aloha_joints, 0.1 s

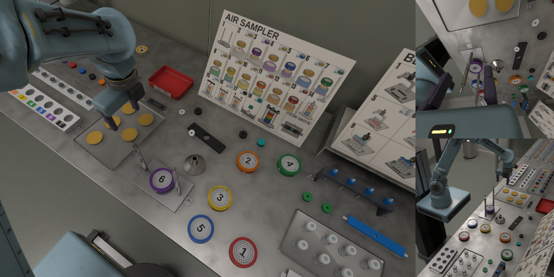R joints -25 23 2 102 -19 64 100, 492 216 214, 0 -1 -100, 100 0 0, 64. Torso joints 552. Base. Camera 285 -125 664, 45 26 -86, 55 -83 4
[-0.434, 0.406, 0.042, 1.777, -0.332, 1.124, 1.749, 0.89, 0.552, 0.000, 0.000, 0.000]

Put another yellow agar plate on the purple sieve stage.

[-0.474, 0.513, 0.075, 1.712, -0.341, 1.072, 1.848, 0.89, 0.552, 0.000, 0.000, 0.000]
